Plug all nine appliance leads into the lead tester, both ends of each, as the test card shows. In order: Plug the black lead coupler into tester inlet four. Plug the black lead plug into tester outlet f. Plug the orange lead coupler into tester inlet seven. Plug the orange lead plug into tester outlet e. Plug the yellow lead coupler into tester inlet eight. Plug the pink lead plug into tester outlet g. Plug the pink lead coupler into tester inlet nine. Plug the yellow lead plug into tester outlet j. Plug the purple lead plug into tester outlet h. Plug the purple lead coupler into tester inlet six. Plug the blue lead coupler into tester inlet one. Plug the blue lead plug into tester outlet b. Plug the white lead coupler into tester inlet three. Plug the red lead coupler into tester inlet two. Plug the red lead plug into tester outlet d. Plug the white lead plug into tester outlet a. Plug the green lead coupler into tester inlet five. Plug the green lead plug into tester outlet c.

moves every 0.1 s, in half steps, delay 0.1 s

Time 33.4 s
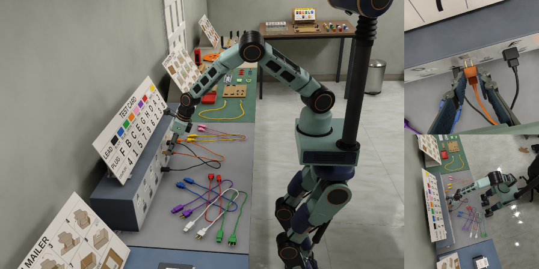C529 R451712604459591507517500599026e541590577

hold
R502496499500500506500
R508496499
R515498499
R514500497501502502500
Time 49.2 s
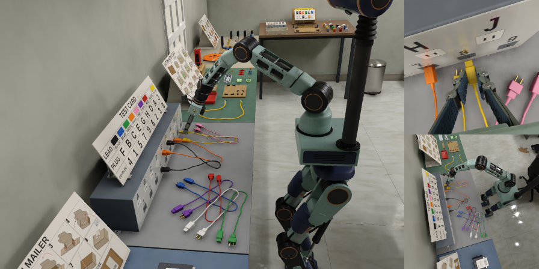C529 R466728681458590507518500598020e542607629

R496500500
R492500501500498500500
R490500502
R490500502
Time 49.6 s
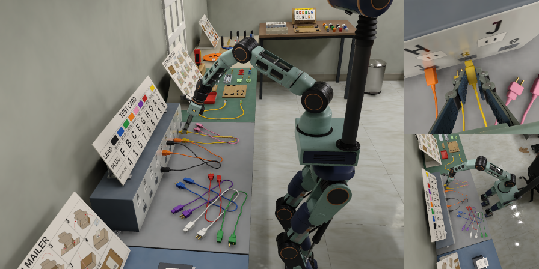C529 R464728681458590507517500599020e542607629

R490500502
R490500502
R490500502e488512492
R487498501e488510492
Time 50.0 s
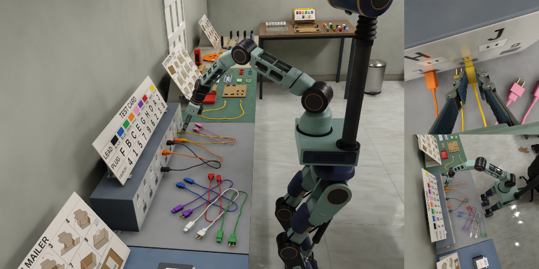C529 R462728681458590507517500599020e540609629

R485498501500500500500
R484500502
R484500502
R482500503
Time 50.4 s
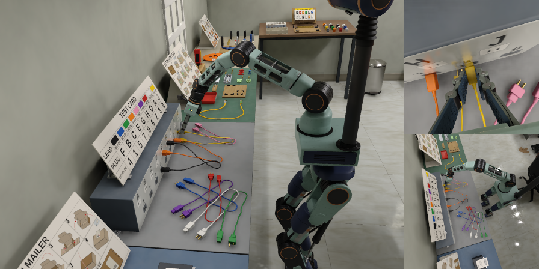C529 R461728682459591506516501599020e538611627

R477500502
R475500503
R485500501
R492500501
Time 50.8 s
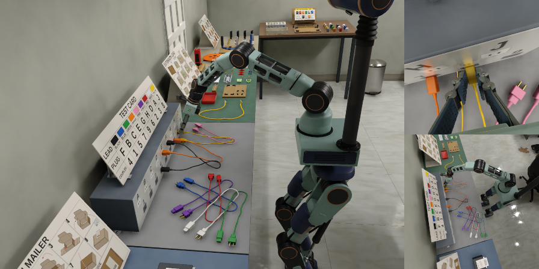C529 R460728682459591506517501599020e537612627

R497500499
hold
R497500499
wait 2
R497500499501500502510
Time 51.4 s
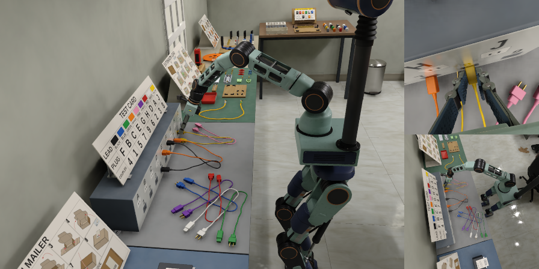C529 R460728682458591507517500599020e538611627

R497500499501500502507
hold
hold
R504496500
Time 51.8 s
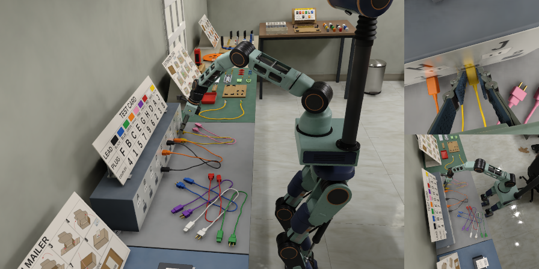C529 R459728682458590507517500599027e538611627

R510476498
R519450499500502500500
R531424503500514500500
R542416509497528499500
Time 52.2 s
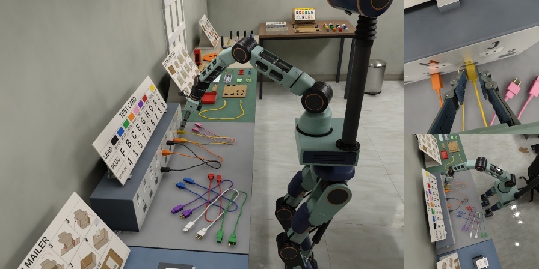C529 R463721682458590508519500598027e540606626

R549426526497544499500
R553450542499558498500
R550486558499564498500
R545522562499564498500
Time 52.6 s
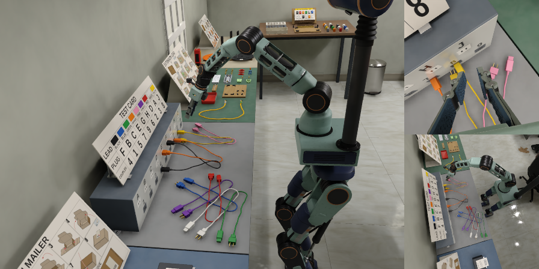C529 R473707688463590522552501585027e544594616

R533558552499562498500
R518572530502554499500e440572467
R509566512502536499500
R503550503502516499500
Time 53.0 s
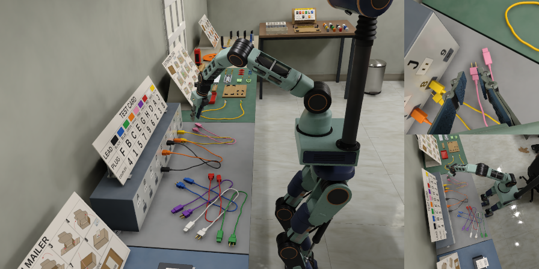C529 R480719698476591534583501556027e534605611

R503526503
R500508500
hold
hold
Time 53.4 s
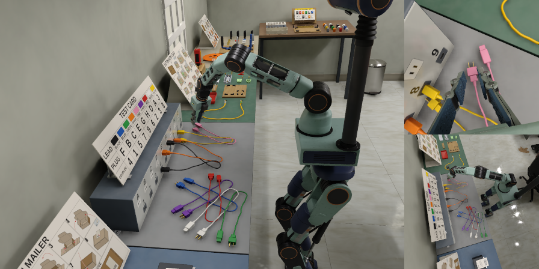C529 R480724698478591536585500552027e531610610

R497526503500504500508
R492552507500508500500
R492560507500506500500
R496548506
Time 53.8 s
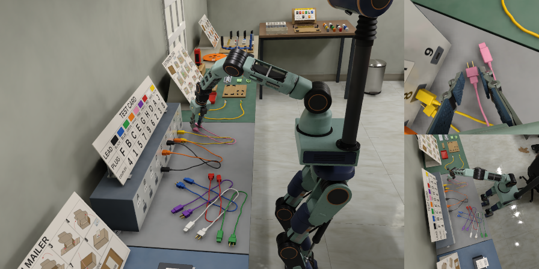C529 R479731699479591537587500549035e529615611

R499526503
R500510500500500500500
R500500500
hold
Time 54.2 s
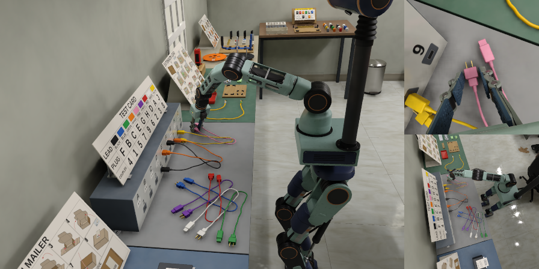C529 R479736700479591537587500549035e528620613

R500500500500500500465
hold
hold
hold
